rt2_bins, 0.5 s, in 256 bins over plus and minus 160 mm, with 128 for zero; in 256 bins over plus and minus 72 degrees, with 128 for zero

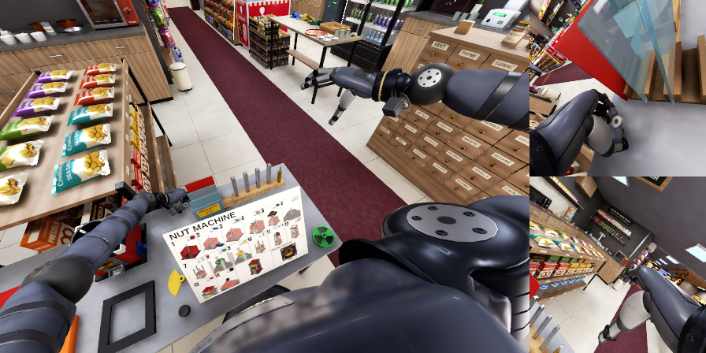R 458 -372 476, 52 24 -82, 75 34 57, 96, tips 15 -15 122, 21 108 123, 4 108 124, -13 109 121, -28 107 101. L 642 116 -5, 0 0 -100, -64 77 0, 12, tips 17 -28 106, 18 -65 107, 6 -44 74, -10 -40 66, -21 -39 60. Base. Head -27 52. Camera 117 -34 736, 55 -28 -79, -45 -89 0

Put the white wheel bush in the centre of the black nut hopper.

0 128 128 128 128 128 128 0 128 128 128 128 128 128 128 128 128 128 128 128 128 128 128 128 128 129 128 128 128 232 128 127 128 128 130 128 128 128 128 128 128 128 128 128 128 128 128 128 128 128
